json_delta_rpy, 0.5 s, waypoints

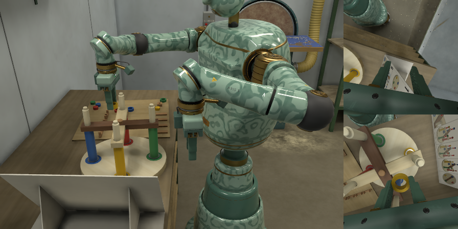R 524 7 305, -1 0 -100, 45 89 -1, 34. L 378 372 294, -1 1 -100, 31 95 1, 44. Base. Camera 674 1038 769, -30 -84 -45, -94 35 -2

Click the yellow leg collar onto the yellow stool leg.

{"right": {"position": {"x": 4.9, "y": 59.1, "z": -12.6}, "rotation": {"roll": 0.2, "pitch": -0.6, "yaw": 8.0}, "grip": 0.01}, "left": {"position": {"x": 0.0, "y": 0.1, "z": -0.1}, "rotation": {"roll": -0.1, "pitch": 0.0, "yaw": 0.0}, "grip": 0.41}}
